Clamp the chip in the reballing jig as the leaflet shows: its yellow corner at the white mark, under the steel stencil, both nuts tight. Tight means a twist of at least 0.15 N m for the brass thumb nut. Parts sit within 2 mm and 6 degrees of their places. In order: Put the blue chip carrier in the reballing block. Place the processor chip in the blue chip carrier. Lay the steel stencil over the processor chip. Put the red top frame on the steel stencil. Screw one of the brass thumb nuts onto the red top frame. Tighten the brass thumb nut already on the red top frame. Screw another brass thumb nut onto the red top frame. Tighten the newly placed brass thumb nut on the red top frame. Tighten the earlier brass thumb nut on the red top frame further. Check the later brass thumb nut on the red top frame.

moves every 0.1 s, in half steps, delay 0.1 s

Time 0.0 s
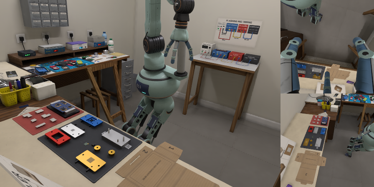C524 R550557495500600500560500420142t500418647i571541647m429541647e515463568

hold
E509501
E533503
E566506
E599510
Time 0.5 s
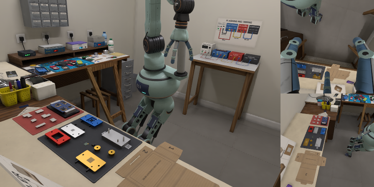C524 R550557495500600500560500420142t500418647i571541647m429541647e515463568

E620512
E628513
E618512
E594509
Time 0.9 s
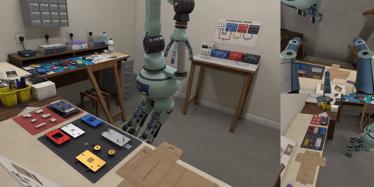C524 R550557495500600500560500420142t500418647i571541647m429541647e515463568

E560506
hold
hold
hold
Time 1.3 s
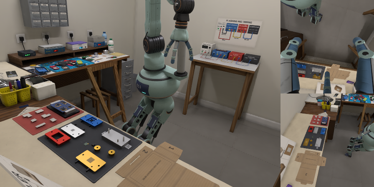C524 R550557495500600500560500420142t500418647i571541647m429541647e515463568

hold
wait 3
B502503503
B507508508
B512514513
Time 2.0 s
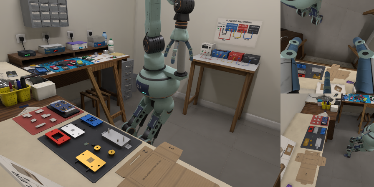C524 R551557495500600500560500420142t500418647i571541647m429541647e515463567

B516520518
B520525523
B524529528
B526533531
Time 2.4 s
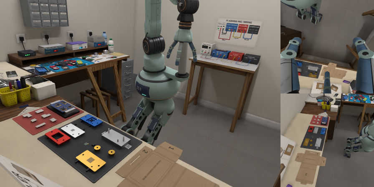C524 R554557486500600500565500424142t500418647i571541647m429541647e515463557

B527535532
B528536533
B528536534
B528535533
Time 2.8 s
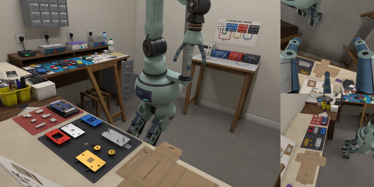C524 R563557470500600500572500430142t500418647i571541647m429541647e517463537

B526533531
B523529527
B520524523
B516520519
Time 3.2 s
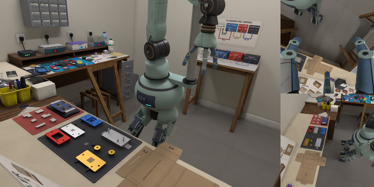C524 R573557456500600500578500437142t500418647i571541647m429541647e521463519

B511514514
B507508508
hold
hold
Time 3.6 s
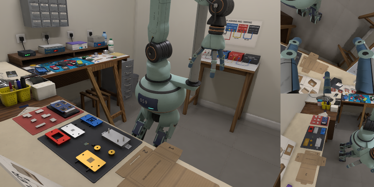C524 R578557450500600500581500441142t500418647i571541647m429541647e523463510

hold
hold
hold
hold
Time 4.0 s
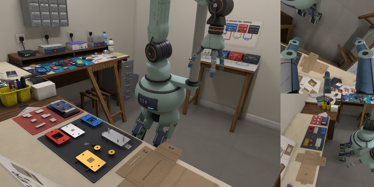C524 R577557451500600500581500441142t500418647i571541647m429541647e523463510

hold
E500499
E500491
E500472
E500447
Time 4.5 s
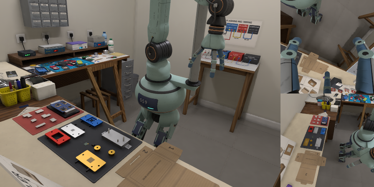C524 R577557450500600500581500441142t500418647i571541647m429541647e523463510

E468450
E424467
E382486
E355496
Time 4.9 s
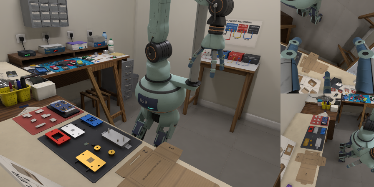C524 R577557451500600500581500441142t500418647i571541647m429541647e523463510

E338499
E331500
E329500
E363529
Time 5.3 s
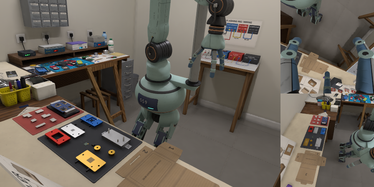C524 R577557450500600500581500441142t500418647i571541647m429541647e523463510

E417572
E463601
E488605
E497587
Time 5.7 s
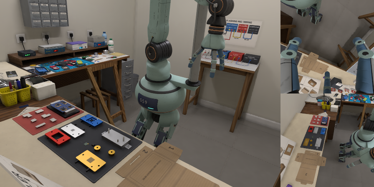C524 R577557450500600500581500441142t500418647i571541647m429541647e523463510

E499560
hold
hold
hold
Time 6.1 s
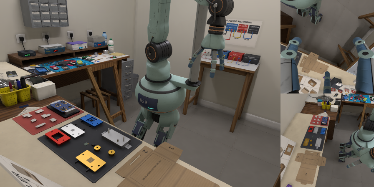C524 R577557450500600500581500441142t500418647i571541647m429541647e523463510

hold
hold
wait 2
R491504495500504500500
R479508489500510500500
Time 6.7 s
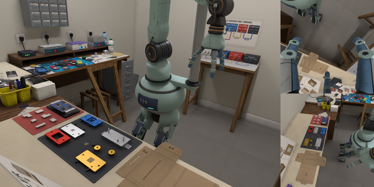C524 R577557450500600500581500441142t500418647i571541647m429541647e523463510

R467512482500518500500
R458514477500524500500
R448518470500530500500
R440522468500532500500
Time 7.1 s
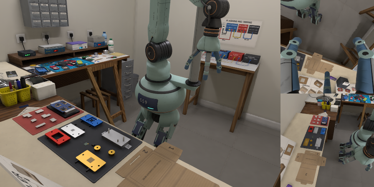C524 R569560446500600501571500429142t500418647i571541647m429541647e522463510

R437524466499534502500
R436524467499534502500
R436524467499534502500
R434524466499534502500
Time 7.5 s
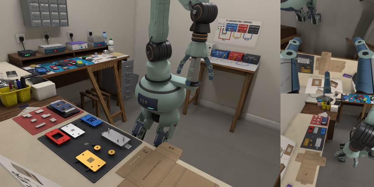C524 R557564440501600501553500415142t500418647i571541647m429541647e522463509

R434524466499534502500
R437522466499534502500
R437522466499534502500
R436524467499532502500
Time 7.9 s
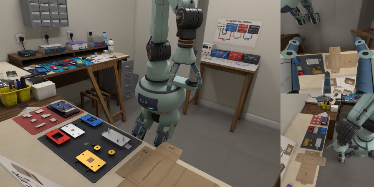C524 R543570432501600501529500404142t500418647i571541647m429541647e522464505

R431532471499532502500
R428540477499534502500
R425544480499534502500
R424544482499534502500
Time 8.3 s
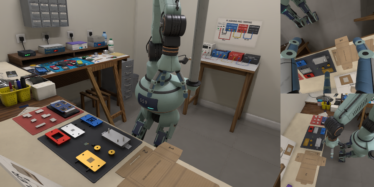C524 R528577426501600501504501400142t500418647i571541647m429541647e521466497

R424546482499534502500
R425546480499534502500
R425544480499534502500
R425544480499532502500
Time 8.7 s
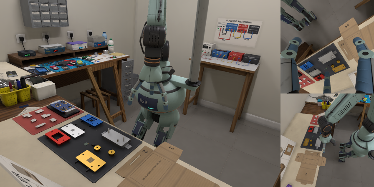C524 R511586422501600500479501402142t500418647i571541647m429541647e517469489

R424546482499532502500
R427546481499534502500
R433542482499530502500
R445534487499526502500
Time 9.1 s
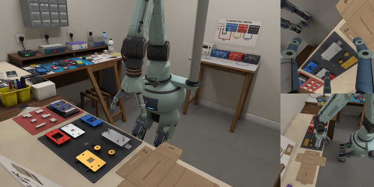C524 R495596417501600500455500411142t500418647i571541647m429541647e511475479

R457524490499520502500
R470516491499512502500
R484508495500506500500
hold
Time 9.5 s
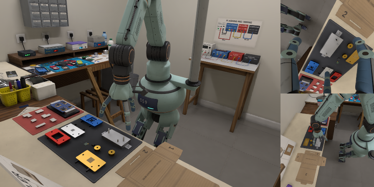C524 R485602415500600500442500419142t500418647i571541647m429541647e506480474

hold
R502500501
hold
hold
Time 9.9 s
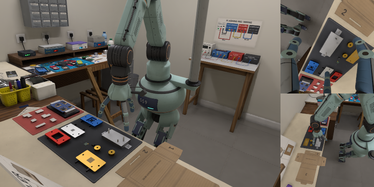C524 R484602415501600500441500419142t500418647i571541647m429541647e505480474

R489504507
R475508518
R462510528
R449512537
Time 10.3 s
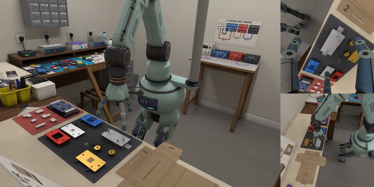C524 R481604417501600500441500419142t500418647i571541647m429541647e504480474

R438516544
R429516548
R431516544
R438514539
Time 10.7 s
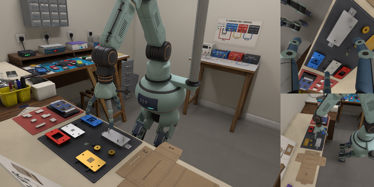C524 R467607427501600500441500419142t500418647i571541647m429541647e498480477

R456510529
R471506520
R485504512
hold
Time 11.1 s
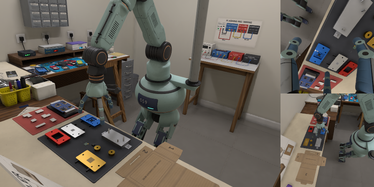C524 R458609432501600500441500419142t500418647i571541647m429541647e494482478

hold
hold
R498502503502506501500t500512500i490494500m510494500
R492506509500512500500
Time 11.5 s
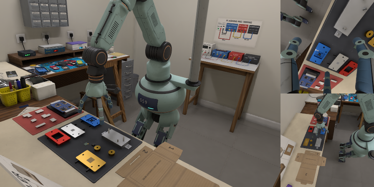C524 R458609433500600500440500420142t500419647i570540647m430540647e493482479

R483510516500516500500t500510499i491495499m509495499
R479512520500522500500t500507499i491495499m509495499
R474516524500528500500t500506500i490495500m510495500
R471518524500532500500t500505500i489494500m511494500
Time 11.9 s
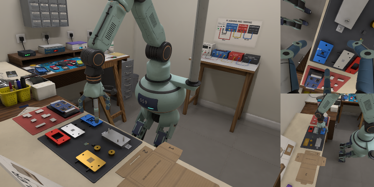C524 R454611436501600500429500429115t500434646i556532646m444532646e491482479

R470520526500532500500t500506500i490494500m510494500
R472520527499532502500t500507500i496497500m504497500
R475520525501530503500t500508500i496498500m504498500
R480516521502526501500t500509500
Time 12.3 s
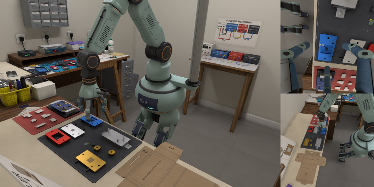C524 R448616442500600500414500448095t500442647i546527647m454527647e487484480

R483510516500518500500t500505500i488493499m512493499
R489506510500512500500t500501500i499499500m501499500
R494504506t500502500i498499500m502499500
R499502502500502500500t500501500i505503500m495503500
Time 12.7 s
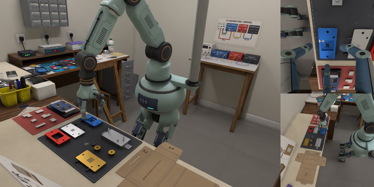C524 R445618445500600500409500460082t500447647i541523646m459523646e484486480

R500500500
hold
hold
R500504500
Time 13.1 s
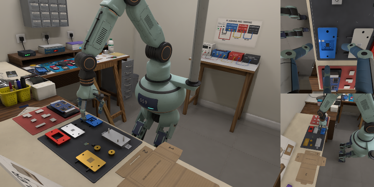C524 R444618445500600500408500460086t500449647i544526646m456526646e484486480

R498508499
R498510499
R498512499
R500516500
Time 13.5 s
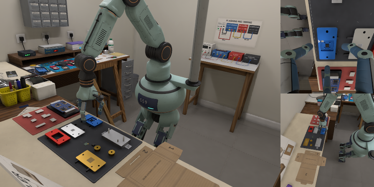C524 R444620445500600500408500460087t500449647i544526646m456526646e483487479

R500518500
R497516501
R496512500
R498510499
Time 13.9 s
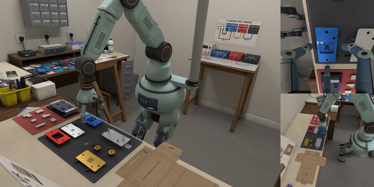C524 R444623445500600500408500460087t500449647i544526646m456526646e482489478

R498506499
hold
R500502500
hold
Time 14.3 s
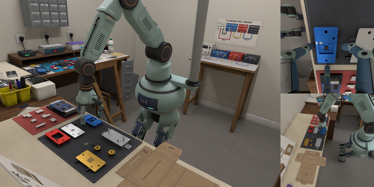C524 R443624445500600500408500460087t500449647i544526646m456526646e481490477

hold
Rt500506500i495497500m505497500
Rt500512500i489494500m511494500
Rt500512500i490494500m511494500
Rt500512500i490494500m510494500
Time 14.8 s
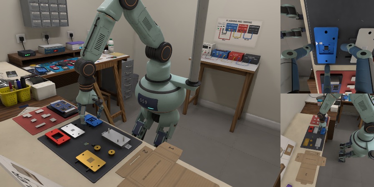C524 R444624445500600500408500460076t500454647i540523646m460523646e481490477

Rt500499500i490494500m510494500
Rt500502500i498499500m502499500
Rt500508498i493495498m507496498
Rt500515496i489492496m511494496
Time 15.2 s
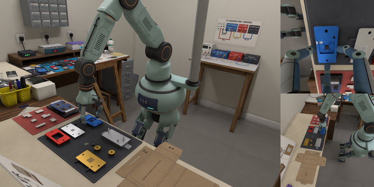C524 R443624445500600500408500460060t500460647i532519647m468518647e481490477

Rt500516496i486490495m514491495
Rt500514496i486489495m512492496
hold
hold
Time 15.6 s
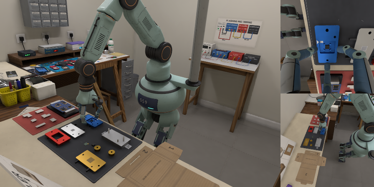C524 R444624445500600500408500460056t500463646i531519646m471517646e481490477

Ri486488494
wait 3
R499490502
R502480501i487487495
R507472497
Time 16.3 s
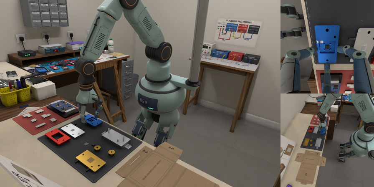C524 R443623445500600500408500460056t500463646i531519646m471517646e481490478

R511466490
R519462481
R527464475
R536474468i487486495m511494497
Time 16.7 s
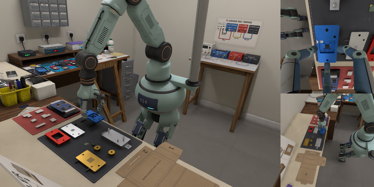C524 R447616442500600500408500460056t500463646i532519646m471517646e485486479

R539486463
R541494457
R542496455
R544498459
